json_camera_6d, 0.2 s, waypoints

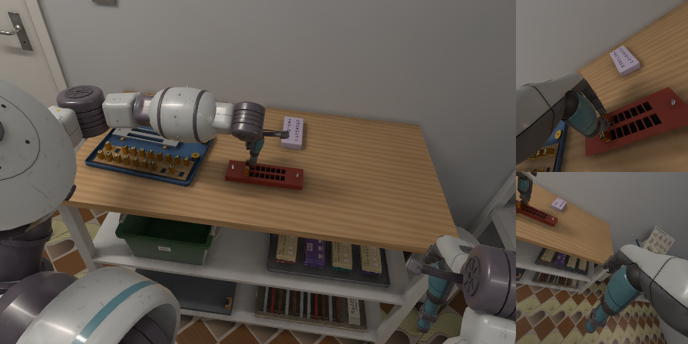R 318 216 662, -6 72 69, 43 -60 67, 119, tips 21 -13 152, 30 130 154, 6 130 155. L -16 -48 1155, -6 72 69, -1 69 -73, 2, tips 22 -41 153, 25 -72 155, 9 -55 79. Base. Camera 831, 6 -72 -69
{"right": {"position": [0.318, 0.216, 0.662], "rotation": [-0.899, -0.340, 0.274, 0.433, -0.605, 0.669], "gripper": 0.119, "thumb": [0.021, -0.013, 0.152], "index": [0.030, 0.130, 0.154], "middle": [0.006, 0.130, 0.155]}, "left": {"position": [-0.016, -0.048, 1.155], "rotation": [0.998, 0.051, 0.032, -0.012, 0.687, -0.726], "gripper": 0.002, "thumb": [0.022, -0.041, 0.153], "index": [0.025, -0.072, 0.155], "middle": [0.009, -0.055, 0.079]}, "base": [0.000, 0.000, 0.000]}

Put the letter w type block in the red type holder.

{"right": {"position": [0.318, 0.216, 0.662], "rotation": [-0.900, -0.340, 0.274, 0.433, -0.605, 0.669], "gripper": 0.119, "thumb": [0.021, -0.013, 0.152], "index": [0.030, 0.130, 0.154], "middle": [0.006, 0.130, 0.155]}, "left": {"position": [-0.016, -0.043, 1.159], "rotation": [0.998, 0.051, 0.032, -0.011, 0.687, -0.727], "gripper": 0.001, "thumb": [0.024, -0.057, 0.148], "index": [0.027, -0.056, 0.149], "middle": [0.009, -0.055, 0.079]}, "base": [0.000, 0.000, 0.000]}
